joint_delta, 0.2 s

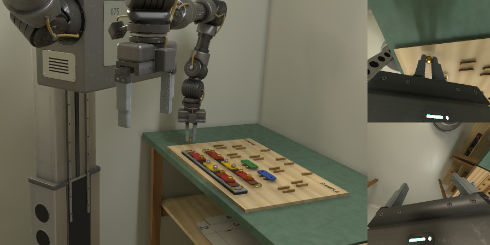R joints -37 137 35 107 -67 30 142, 486 -406 425, 0 0 -100, 0 100 0, 110. L joints 27 96 -126 114 9 -18 29, 19 572 47, 0 0 -100, 81 58 0, 15. Torso joints 926. Base. Camera 941 -1050 627, -49 83 -27, 85 52 5

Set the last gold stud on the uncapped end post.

R501502500497499503498500 L467552586585442463500485 T498
